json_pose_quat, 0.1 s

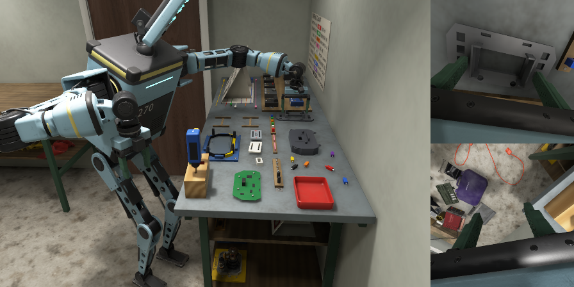R 352 -376 144, 1 0 -100, 17 99 0, 70. L 553 567 40, 0 -1 -100, -94 -34 0, 110. Base. Camera 1019 -985 650, -47 76 -44, 86 51 -4
{"right": {"position": [0.352, -0.376, 0.144], "rotation": [0.003, 0.085, 0.996, 0.002], "gripper": 0.070}, "left": {"position": [0.553, 0.567, 0.040], "rotation": [0.004, 0.818, -0.575, 0.005], "gripper": 0.110}, "base": [0.000, 0.000, 0.000]}

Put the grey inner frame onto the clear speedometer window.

{"left": {"position": [0.553, 0.567, 0.023]}}
